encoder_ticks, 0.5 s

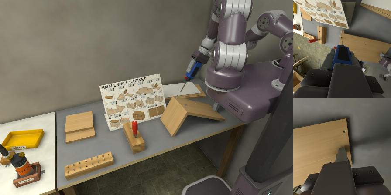R joints 0 70 59 48 80 14 -78, 356 -135 840, 0 24 -97, -2 -97 -24, 0. L joints -33 28 46 71 -29 53 54, 419 62 1150, 2 46 -89, 0 -89 -46, 46. Torso joints 978. Base. Camera -400 694 1659, 76 -31 -57, -39 -92 -2
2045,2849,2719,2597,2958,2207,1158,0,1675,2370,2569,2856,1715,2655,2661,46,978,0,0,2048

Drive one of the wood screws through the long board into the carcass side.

2042,2860,2713,2593,2958,2202,1162,0,1699,2398,2585,2845,1690,2620,2668,36,978,0,0,2048
